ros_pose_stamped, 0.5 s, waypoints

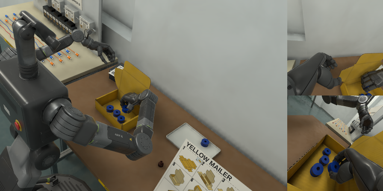R 484 -28 64, 0 17 -98, 1 98 17, 29, tips 15 26 124, 21 69 125, 4 70 125, -12 64 122, -27 67 109. L 548 212 223, -1 -77 -64, -100 1 0, 36, tips 15 -21 125, 21 -72 125, 4 -72 125, -13 -73 122, -27 -74 109. Base. Camera -322 -838 1171, 57 49 -66, 73 -68 12
right_pose: {position: {x: 0.4839, y: -0.0282, z: 0.0644}, orientation: {x: 0.006, y: 0.996, z: 0.088, w: 0.000}}
right_gripper: {position: 0.0287}
right_thumb: {thumb_x: 0.0152, thumb_y: 0.0259, thumb_z: 0.1241}
right_index: {index_x: 0.0207, index_y: 0.0692, index_z: 0.1254}
right_middle: {middle_x: 0.0039, middle_y: 0.0700, middle_z: 0.1251}
right_ring: {ring_x: -0.0122, ring_y: 0.0640, ring_z: 0.1220}
right_little: {little_x: -0.0270, little_y: 0.0666, little_z: 0.1090}
left_pose: {position: {x: 0.5479, y: 0.2119, z: 0.2230}, orientation: {x: 0.636, y: -0.645, z: 0.299, w: 0.301}}
left_gripper: {position: 0.0361}
left_thumb: {thumb_x: 0.0148, thumb_y: -0.0210, thumb_z: 0.1246}
left_index: {index_x: 0.0205, index_y: -0.0718, index_z: 0.1252}
left_middle: {middle_x: 0.0040, middle_y: -0.0723, middle_z: 0.1255}
left_ring: {ring_x: -0.0127, ring_y: -0.0728, ring_z: 0.1216}
left_little: {little_x: -0.0270, little_y: -0.0744, little_z: 0.1090}
base: {forward: 0.0000, left: 0.0000, turn_left: 0.000}

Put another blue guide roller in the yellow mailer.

right_pose: {position: {x: 0.4835, y: -0.0291, z: 0.0245}, orientation: {x: 0.009, y: 0.996, z: 0.089, w: 0.003}}
right_gripper: {position: 0.0133}
right_thumb: {thumb_x: 0.0163, thumb_y: 0.0390, thumb_z: 0.1211}
right_index: {index_x: 0.0202, index_y: 0.0612, index_z: 0.1235}
right_middle: {middle_x: 0.0042, middle_y: 0.0651, middle_z: 0.1234}
right_ring: {ring_x: -0.0122, ring_y: 0.0644, ring_z: 0.1220}
right_little: {little_x: -0.0271, little_y: 0.0673, little_z: 0.1090}
left_pose: {position: {x: 0.5479, y: 0.2112, z: 0.2232}, orientation: {x: 0.636, y: -0.645, z: 0.298, w: 0.301}}
left_gripper: {position: 0.0362}
left_thumb: {thumb_x: 0.0150, thumb_y: -0.0206, thumb_z: 0.1243}
left_index: {index_x: 0.0205, index_y: -0.0718, index_z: 0.1250}
left_middle: {middle_x: 0.0040, middle_y: -0.0727, middle_z: 0.1249}
left_ring: {ring_x: -0.0126, ring_y: -0.0720, ring_z: 0.1216}
left_little: {little_x: -0.0271, little_y: -0.0738, little_z: 0.1090}
